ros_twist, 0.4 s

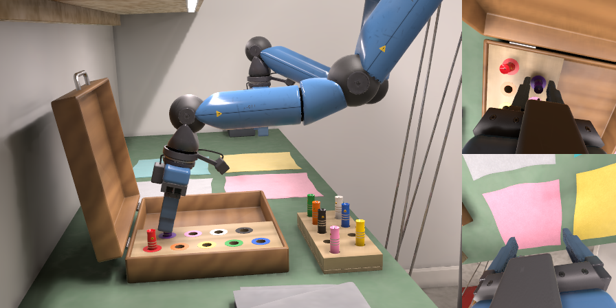R 398 -340 161, 0 0 -100, 1 -100 0, 94. L 653 165 73, 26 0 -97, 0 -100 0, 36. Base. Camera 583 1243 449, -6 -97 -22, -100 7 -4

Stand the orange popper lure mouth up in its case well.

right_twist: {linear: {x: 0.000, y: 0.000, z: 0.000}, angular: {x: 0.00, y: 0.00, z: 0.00}}
right_gripper: {position: 0.094}
left_twist: {linear: {x: -0.002, y: 0.000, z: 0.056}, angular: {x: 0.00, y: 0.00, z: 0.00}}
left_gripper: {position: 0.036}
cmd_vel: {linear: {x: 0.000, y: 0.000}, angular: {z: 0.000}}
